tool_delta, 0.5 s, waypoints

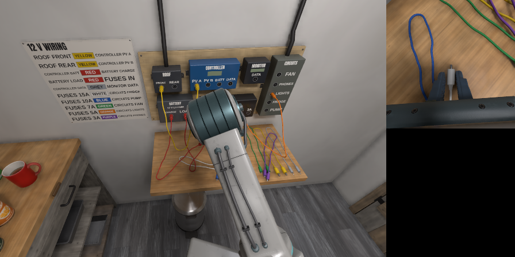R 210 700 553, 32 86 41, 79 0 -62, 19. Base. Head 15 43. Camera 1577, 0 68 73, 100 0 0

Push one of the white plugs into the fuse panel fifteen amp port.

R502500501499507501481 B500500500
